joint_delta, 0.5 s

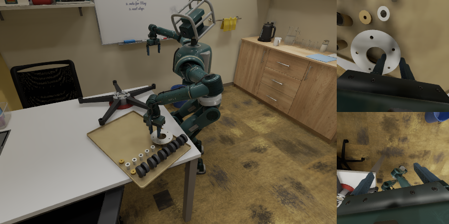R joints 112 80 -89 110 -79 110 -104, 368 -401 232, 1 0 -100, -70 -72 0, 110. L joints 62 115 -82 122 91 -68 76, 234 499 45, 1 -1 -100, 93 -37 1, 37. Torso joints 252. Base. Camera 84 1297 733, 8 -83 -56, -100 -9 -1

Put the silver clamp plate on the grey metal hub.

L510307648542487336637480 B500500500
